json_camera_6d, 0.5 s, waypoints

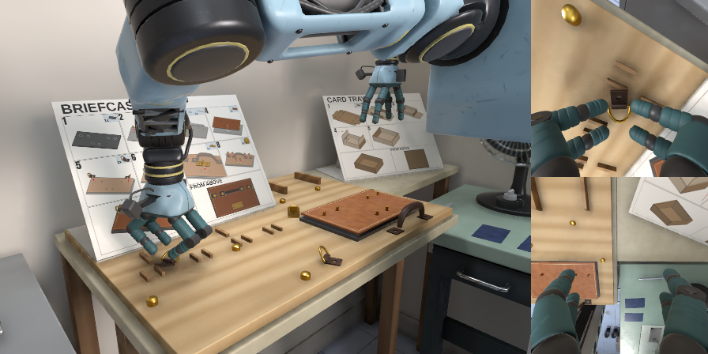R 319 -164 984, 0 97 25, 74 -17 65, 112, tips 19 -66 131, 19 66 131, -19 66 131, -19 -66 131. L -161 133 611, -1 96 28, -93 -11 36, 24, tips 19 20 109, 19 -20 109, -19 -20 109, -19 20 109. Base. Camera 314, -1 -97 -26
{"right": {"position": [0.319, -0.164, 0.984], "rotation": [-0.674, -0.183, 0.715, 0.738, -0.168, 0.653], "gripper": 0.112, "thumb": [0.019, -0.066, 0.131], "index": [0.019, 0.066, 0.131], "middle": [-0.019, 0.066, 0.131], "ring": [-0.019, -0.066, 0.131]}, "left": {"position": [-0.161, 0.133, 0.611], "rotation": [-0.377, 0.257, -0.890, -0.926, -0.114, 0.359], "gripper": 0.024, "thumb": [0.019, 0.020, 0.109], "index": [0.019, -0.020, 0.109], "middle": [-0.019, -0.020, 0.109], "ring": [-0.019, 0.020, 0.109]}, "base": [0.000, 0.000, 0.000]}

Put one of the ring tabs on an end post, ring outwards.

{"right": {"position": [0.319, -0.164, 0.984], "rotation": [-0.674, -0.183, 0.715, 0.738, -0.168, 0.653], "gripper": 0.112, "thumb": [0.019, -0.067, 0.131], "index": [0.019, 0.066, 0.131], "middle": [-0.019, 0.066, 0.131], "ring": [-0.019, -0.067, 0.131]}, "left": {"position": [-0.162, 0.148, 0.615], "rotation": [-0.365, 0.270, -0.891, -0.931, -0.077, 0.358], "gripper": 0.024, "thumb": [0.019, 0.020, 0.108], "index": [0.019, -0.020, 0.109], "middle": [-0.019, -0.020, 0.110], "ring": [-0.019, 0.020, 0.109]}, "base": [0.000, 0.000, 0.000]}
